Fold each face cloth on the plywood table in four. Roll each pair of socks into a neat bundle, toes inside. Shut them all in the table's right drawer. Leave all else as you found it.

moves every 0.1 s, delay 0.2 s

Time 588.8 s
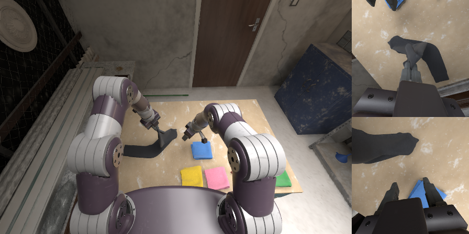C552 R519704373477595521570501571060e538592320 L472682372517598511434520428005e458569324 E500552

hold
hold
hold
hold
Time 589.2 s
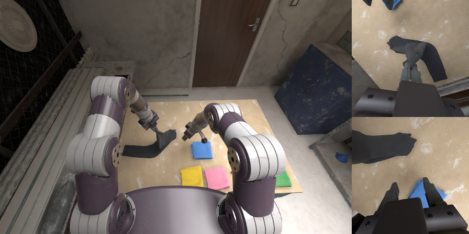C552 R519704373477595521570501571060e538592320 L470682371517598510433520428005e457569324 E500552

hold
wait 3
L498501497500501500500
L495504495
L492507493499502501500
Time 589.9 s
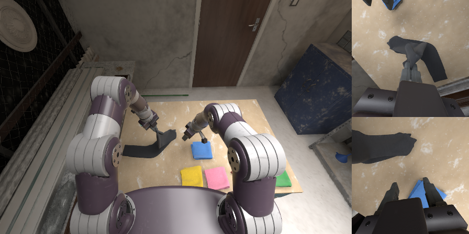C552 R519704373477595521570501571060e538592320 L470682371517598510433519429005e457569324 E500552

L490509492499503502500
L489510492499503502500
L489511492499503501500
L489511493499504501500
